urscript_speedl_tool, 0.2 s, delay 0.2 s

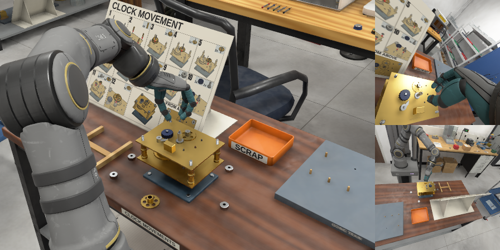R -30 519 783, 6 100 0, 97 -6 23, 16, tips 13 25 105, 20 53 106, 5 54 105. Base. Camera 702, 0 57 82, 100 1 0

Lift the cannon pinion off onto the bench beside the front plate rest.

speedl(in_tool([-0.001, -0.003, 0.073, 0.00, 0.00, 0.00]), a=5)
rq_move(204)
set_thumb([0.000, 0.000, 0.000])
set_index([0.000, 0.000, 0.000])
set_middle([0.000, 0.000, 0.000])
set_base([0.000, 0.000, 0.00])
